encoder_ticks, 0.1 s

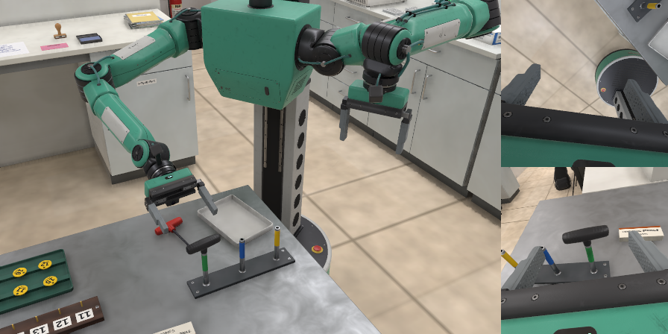R joints 80 14 -96 79 -129 9 -147, 717 179 157, 45 84 -30, 88 -47 -1, 110. L joints -13 115 21 103 115 -90 21, 485 497 324, 0 0 -100, 0 -100 0, 110. Torso joints 618. Camera 1381 704 809, -74 -41 -53, -49 87 0
2959,2202,957,2948,577,2148,371,110,1901,3357,2284,3224,3358,1022,2285,110,618

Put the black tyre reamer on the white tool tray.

2967,2195,924,2921,599,2064,357,110,1901,3357,2284,3224,3358,1022,2286,110,618
